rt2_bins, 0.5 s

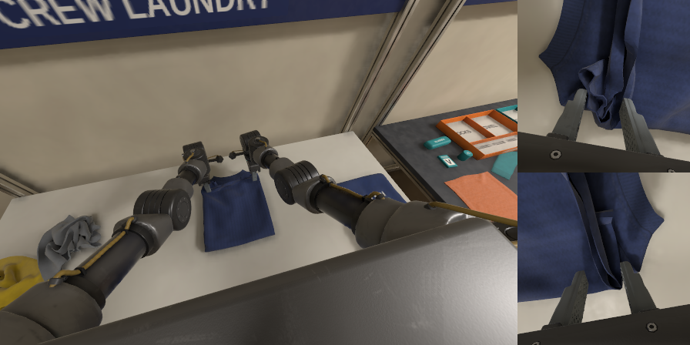R 628 -120 864, -10 0 -99, 99 1 -10, 39. L 619 98 865, -11 -1 -99, -99 -1 11, 40. Base. Head -14 54. Camera 121 -17 1603, 57 -14 -81, -25 -97 0

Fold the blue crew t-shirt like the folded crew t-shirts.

0 142 129 128 128 108 128 164 142 128 128 128 108 128 163 128 128 128 128 128
